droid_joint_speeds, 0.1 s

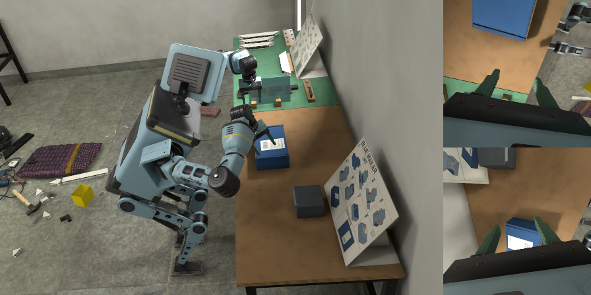R joints 141 45 -73 117 -93 102 -33, 518 -196 202, 42 -1 -91, -88 -24 -41, 70. L joints 148 41 -82 103 110 -106 -25, 490 192 198, 1 -1 -100, -100 1 -1, 70. Torso joints 234. Base. Camera 435 -1563 1326, -6 78 -63, 99 -2 -12

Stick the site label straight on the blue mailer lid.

[0.00, -0.01, 0.00, 0.00, 0.00, 0.01, 0.01, 0.36, -0.01, 0.04, 0.01, 0.01, -0.01, -0.01, -0.03, 0.37, 0.000, 0.000, 0.000, 0.00]
